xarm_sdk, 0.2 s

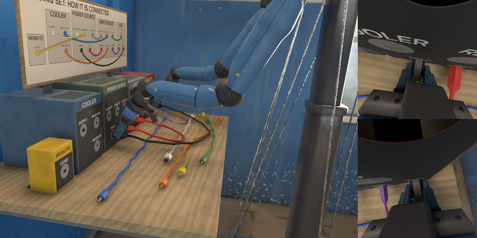R 647 -497 61, 50 -1 -86, -1 -100 1, 29. L 650 78 61, 50 0 -86, -1 -100 0, 29. Base. Camera 235 1118 427, 16 -95 -26, -98 -18 5
right.set_servo_cartesian([647.2, -496.9, 60.9, 179.6, -30.3, -0.1])
right.set_gripper_position(259)
left.set_servo_cartesian([650.0, 78.0, 60.9, -179.8, -30.2, -0.7])
left.set_gripper_position(259)
base.move(0.0, 0.0, 0.0)

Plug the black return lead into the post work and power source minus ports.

right.set_servo_cartesian([645.0, -496.2, 60.4, 180.2, -30.7, -0.5])
right.set_gripper_position(368)
left.set_servo_cartesian([647.9, 78.9, 60.5, -179.8, -30.7, -0.7])
left.set_gripper_position(368)
base.move(-0.8, 0.1, 0.0)
